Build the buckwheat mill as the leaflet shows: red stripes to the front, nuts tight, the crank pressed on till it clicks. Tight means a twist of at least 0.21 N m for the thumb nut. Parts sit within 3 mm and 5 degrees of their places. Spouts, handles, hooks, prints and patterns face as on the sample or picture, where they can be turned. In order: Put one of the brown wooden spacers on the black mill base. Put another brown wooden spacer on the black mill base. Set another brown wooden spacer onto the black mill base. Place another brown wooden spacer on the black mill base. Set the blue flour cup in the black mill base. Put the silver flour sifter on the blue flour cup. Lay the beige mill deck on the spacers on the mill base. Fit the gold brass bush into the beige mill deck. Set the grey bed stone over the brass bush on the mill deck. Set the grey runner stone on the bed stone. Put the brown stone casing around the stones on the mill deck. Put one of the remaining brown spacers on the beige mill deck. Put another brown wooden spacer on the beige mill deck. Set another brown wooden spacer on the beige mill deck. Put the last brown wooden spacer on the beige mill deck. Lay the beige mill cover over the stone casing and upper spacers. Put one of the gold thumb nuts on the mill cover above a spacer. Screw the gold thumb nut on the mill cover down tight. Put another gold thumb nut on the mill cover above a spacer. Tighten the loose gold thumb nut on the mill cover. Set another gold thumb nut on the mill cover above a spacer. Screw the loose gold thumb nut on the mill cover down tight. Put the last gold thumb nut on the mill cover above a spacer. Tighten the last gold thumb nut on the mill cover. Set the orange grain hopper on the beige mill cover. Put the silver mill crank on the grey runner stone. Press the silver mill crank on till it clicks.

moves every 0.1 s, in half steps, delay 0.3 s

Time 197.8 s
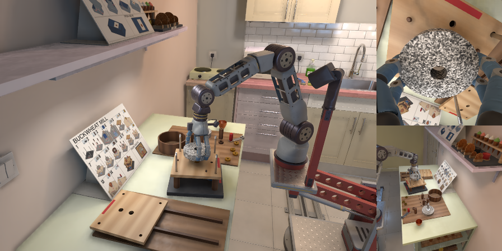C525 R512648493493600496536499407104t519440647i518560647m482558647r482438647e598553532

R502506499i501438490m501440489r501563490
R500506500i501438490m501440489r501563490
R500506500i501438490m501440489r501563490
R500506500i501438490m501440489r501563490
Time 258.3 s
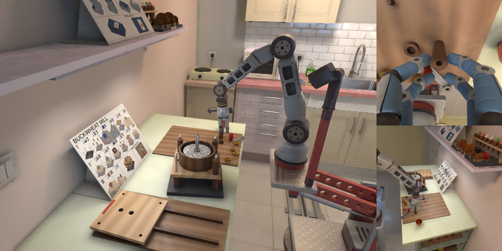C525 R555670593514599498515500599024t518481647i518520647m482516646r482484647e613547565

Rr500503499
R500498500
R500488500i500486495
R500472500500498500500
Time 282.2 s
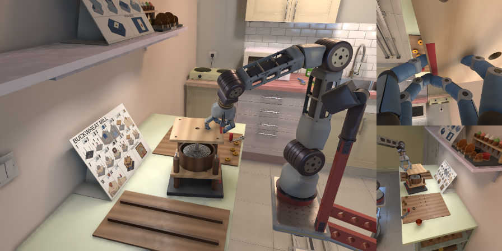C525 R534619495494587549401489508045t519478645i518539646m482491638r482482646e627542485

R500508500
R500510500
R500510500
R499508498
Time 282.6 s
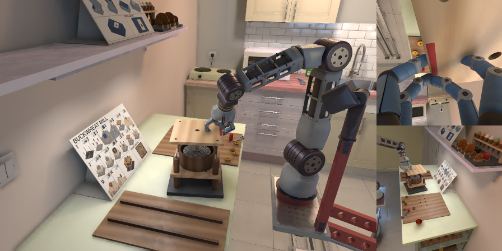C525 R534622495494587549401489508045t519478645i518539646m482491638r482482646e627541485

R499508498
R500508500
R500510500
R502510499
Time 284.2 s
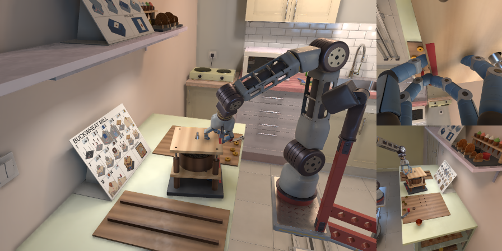C525 R534631495494587549401489507046t518478645i518539646m482491638r482482646e624541485

R502510499
R502508499
R500508500
R499508498
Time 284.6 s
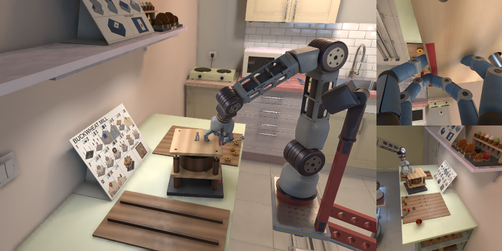C525 R534634495494587549401489507046t518478645i518539646m482491638r482482646e623542484

R499510498
R499510498
R500510500
R500510500i499446473
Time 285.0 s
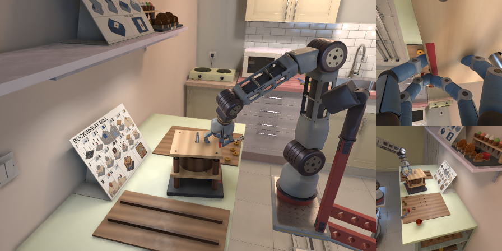C525 R534636495494587549401489508046t518478645i518539646m482491638r482482646e622542484

R500510500
R499508498
R499510498
R499510498
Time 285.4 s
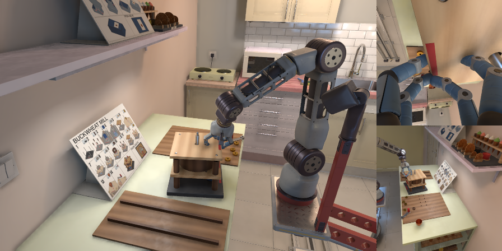C525 R534638495494587549401489508046t518478645i518539646m482491638r482482646e621542484

R499510498
R500510500
R500498500
R500488500
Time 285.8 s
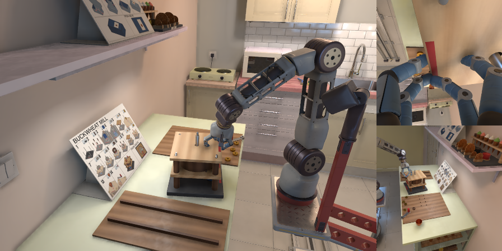C525 R534640495494586550401489508046t518478645i518539646m482491638r482482646e620542484

hold
hold
hold
hold
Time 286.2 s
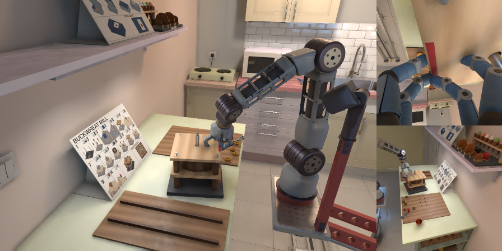C525 R534640495494587549401489508046t518478645i518539646m482491638r482482646e620542484

R500492500
R500488500
hold
hold
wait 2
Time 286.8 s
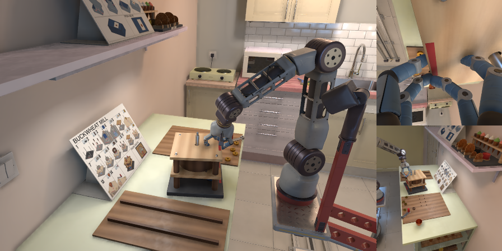C525 R534639495494587549401489508046t518478645i518539646m482491638r482482646e620542484

R501500497495500504500
R501504497
R502508499
R500510500i499446473
R500510500i499446473
R499508498i499446473
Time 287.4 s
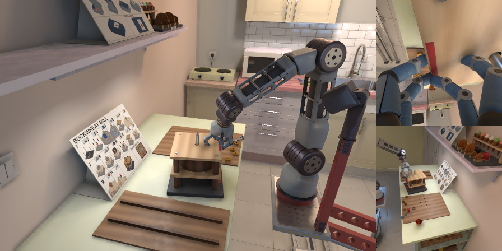C525 R534639495494588548401488508046t518478645i518539646m482491638r482482646e621542484

Ri499446473
Ri499446473
Ri499446473
Ri499446473
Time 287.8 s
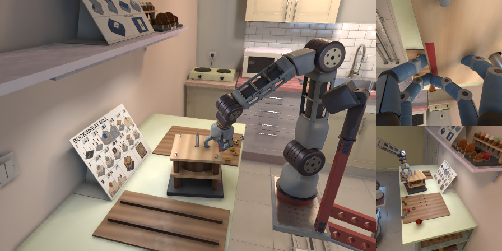C525 R534641495494588547401488508045t518478645i518539646m482491638r482482646e620542484

R500502500500500500500t500514495i499469491m500486490r500527487
Rt501500500i500499500m500499500r500501500
Rt500499500i500501500m500501500r500499500
hold
Rt500500499m500501500r500499500
Rt500499500i500501500m500501500
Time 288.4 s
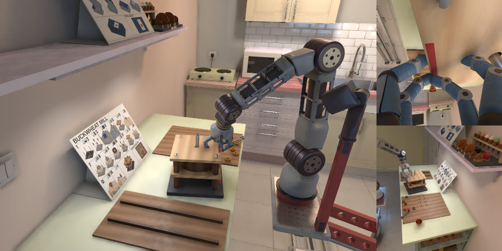C525 R534641495495588547401489509047t518477645i518540646m482492639r482482647e619542484

Rt500495500i500504500m500506501r500496500
Rt500491501i500507500m500517505r500490500
Rt500493501i500508500m500523507r500489500
R500500500t500497501i500508501m500524506
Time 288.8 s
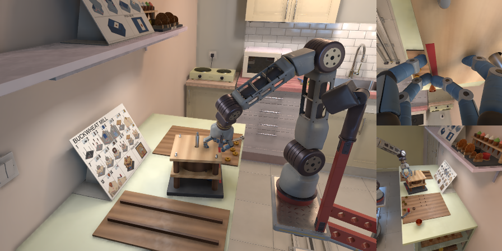C525 R534642495494588547401489508051t518475645i518542646m482493638r482480647e620542484

Rt500501501i500509501m500521504
R498492501i500509500m500517502
R498480501t500501500i500509500m500511501
R498458501i500509499
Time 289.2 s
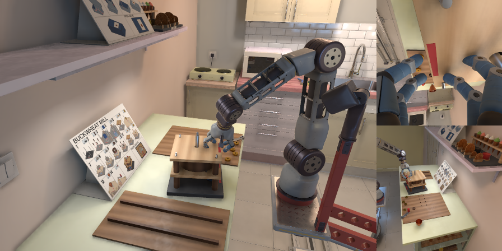C525 R534642495494588547401488508061t518467646i518544647m482517645r482469647e620542484

R498436501i500508499m500503500
R506414513494494496500t500504500i500495500m500495500r500504500
R516402534487486491500t500507500i500488500m500491500r500508500
R532428564480476485500t500510500i500488500m500489500r500511500
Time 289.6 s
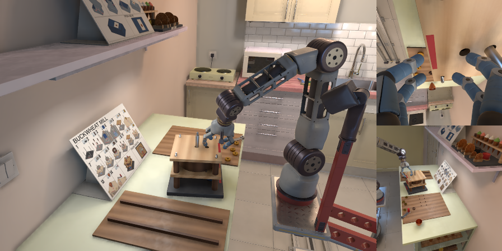C525 R534636495494588547401489508067t518469647i518552647m482530647r482468647e622542484

R545484592474470483500t500505500i500489500m500495500r500506500
R551538604472464482500t500505500i500490500m500496500r500506500
R548572599471462485500t500503500i500489500
R543594588470460488500i500488500
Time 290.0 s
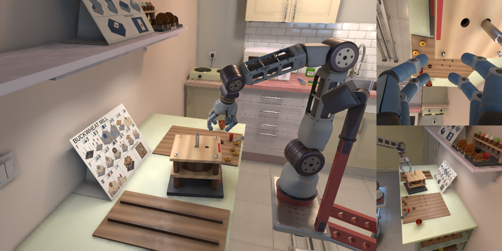C525 R538620504495593537400496497049t518477647i518542647m482522647r482477647e633542486

R539606579471462489500i500488500
R533614566473464490500i500489500
R525620553478470495500t500505499i500496499m500493498r500507498
R516626534486478498500t500501500i500496500m500499500r500500499
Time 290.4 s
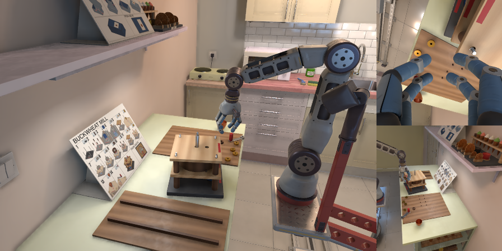C525 R548636523498599514404502471032t518481647i518529647m482519647r482481647e634542482

R508628516493490499500t500499500m500501500r500499500
R504616503
R502590499
R500556500i500499500
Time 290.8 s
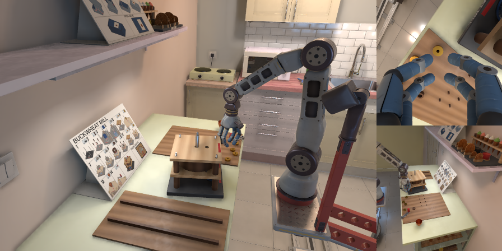C525 R553661532500600500411500454022t518483646i518521646m482516646r482483646e619542489

R500524500
hold
hold
hold
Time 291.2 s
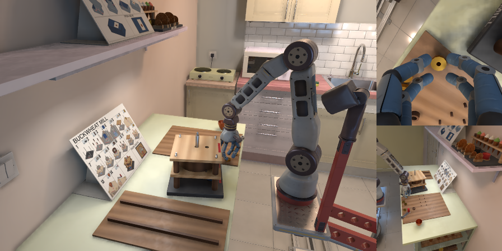C525 R553677532500600499411500454023t518481646i518519647m482519646r482482647e607544498

R500508500
R500518500
R500522500
R500520500t500501500i500498500m500499500r500502500
R500514500t500505500i500495500m500495500r500505500
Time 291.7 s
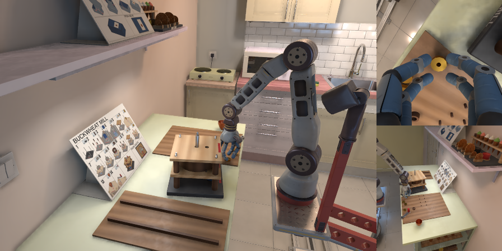C525 R553678532500600500411500454023t518481646i518519647m482519646r482482647e606544498

R500508500i500495500
Rt500505500i500495500m500495500r500505500
Rt500505500i500495500m500495500r500505500
R500498500t500505500i500495500m500495500r500505500
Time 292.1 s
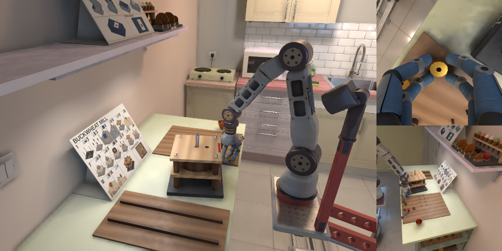C525 R553682532500600500411500454019t518482646i518517647m482517646r482483647e603545500

Rt500505500i500495500m500495500r500505500
Rt501500500i500500499m500495500r500500499
Rt500501500i500497499m500499500r500502499
Rt500505497i500491496m500494497r500508496
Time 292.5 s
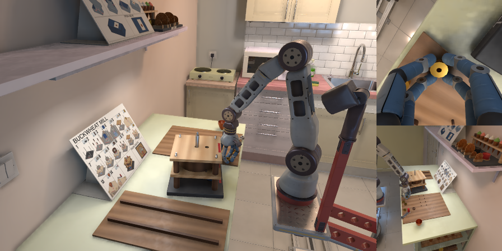C525 R553682532500600500411500454008t518489647i518512647m482511647r482489647e603545500

Rt500510496i500485494m500490495r500515494
R500498500t500511495i500484493m500487493r500516493
R500486500m500488494
R500472500i500487494
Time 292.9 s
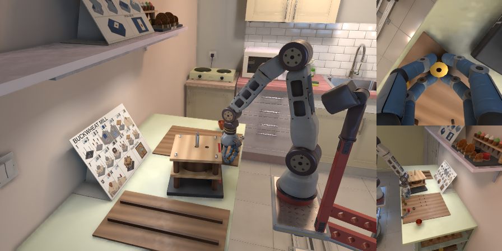C525 R553682532500600500411500454006t519490647i518511647m482509647r482490646e603545500

R500450500m500488494
R500432500500496500500i500487494r500513494
R498406496500476500500t499508496m500487494
R493390494500452500500t499509496i500486494
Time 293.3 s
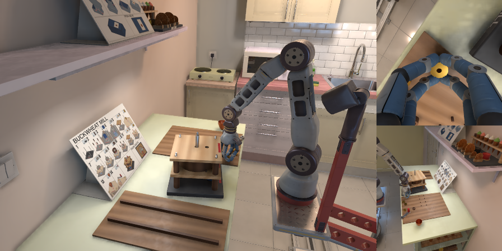C525 R553679532500600500411500454000t519493645i518507645m482507645r482494645e605544499

R485386487500424500500
R477394480499406498500
R471404472499398498500
R467412467500398500500
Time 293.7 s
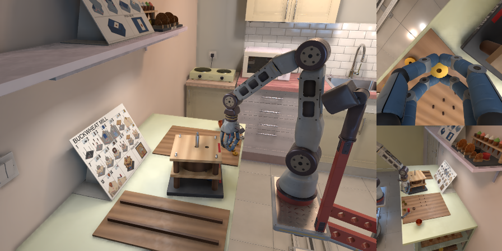C525 R552661532500600500420500440000t519493645i518507645m482506645r482494645e617542491

R459418460500396500500
R454424453500396500500
R443440445500402500500
R440462442500412500500
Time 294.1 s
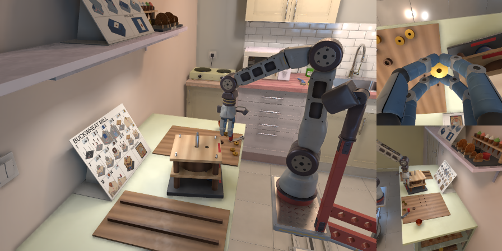C525 R547641527500600500476500403000t519493645i518507646m482506645r482494645e625541485

R454504458499440498500
R476534478498470501500
R493534494
R499514498
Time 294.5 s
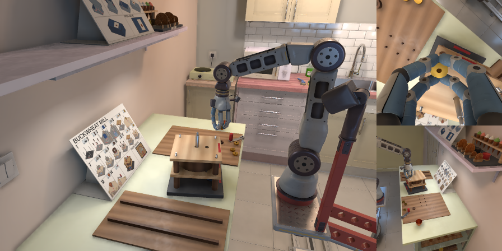C525 R536628516500600501544500410000t519493645i518507646m482506645r482494645e623542486

hold
R502500499500500500500
hold
R500504500
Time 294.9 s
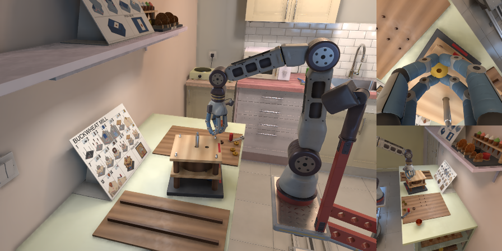C525 R533633513500600500555500417000t519493645i518507646m482506645r482494645e620542487

R500510500
R500512500
R500512500
R500512500
R500512500
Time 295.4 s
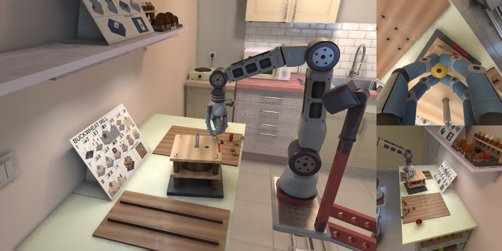C525 R533634513500600500555500417000t519493645i518507646m482506645r482494645e620542487

R500500500
R500494500
hold
hold
